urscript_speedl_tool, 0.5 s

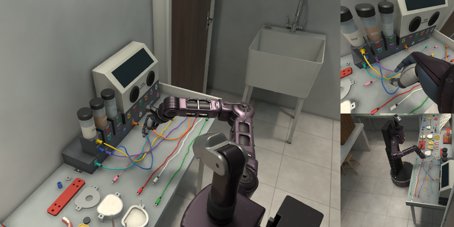R -105 794 877, -47 82 -33, -22 25 94, 10, tips 13 23 105, 13 55 105, 5 36 62, -9 34 55, -18 33 50. Base. Camera 1012, 0 62 79, 100 0 0

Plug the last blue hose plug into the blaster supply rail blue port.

speedl(in_tool([0.000, 0.001, 0.000, 0.00, 0.00, 0.00]), a=5)
rq_move(224)
set_thumb([0.000, 0.000, 0.000])
set_index([0.000, 0.000, 0.000])
set_middle([0.000, 0.000, 0.000])
set_ring([0.000, 0.000, 0.000])
set_little([0.000, 0.000, 0.000])
set_base([0.057, -0.245, 0.129])
